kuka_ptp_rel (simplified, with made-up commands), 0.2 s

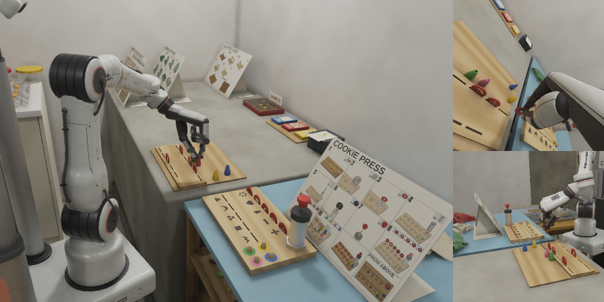R joints -40 -3 116 -77 84 50, 503 135 940, -3 -40 -92, 93 -35 12, 0, tips 21 57 176, 24 76 178, 9 63 89, -14 60 80, -31 59 73. Torso joints 356. Base. Camera -196 -792 1520, 60 67 -44, 76 -65 6

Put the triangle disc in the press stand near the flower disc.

PTP_REL {A1 4.97, A2 -4.39, A3 4.69, A4 0.10, A5 -4.22, A6 -0.77}
